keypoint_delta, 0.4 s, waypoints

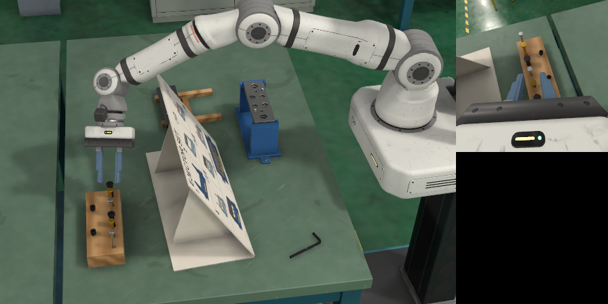R -267 1226 1307, -2 74 -67, -100 0 3, 30. Base. Camera 2195, 1 66 75, 100 -1 0

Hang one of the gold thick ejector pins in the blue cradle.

R499527499491501500507501500 B500500500
